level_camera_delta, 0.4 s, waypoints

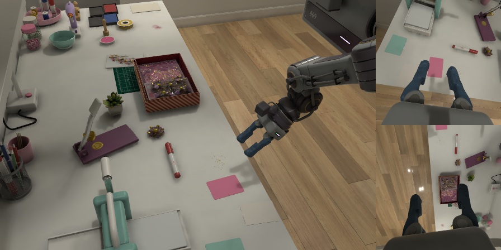R 103 286 971, -6 98 -21, -88 -15 -46, 72. L 146 611 630, -70 69 -19, -24 1 97, 36. Base. Camera 775, 0 66 76, 100 0 0

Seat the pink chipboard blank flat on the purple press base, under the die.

R500500500500500500500 L494608512496492517500
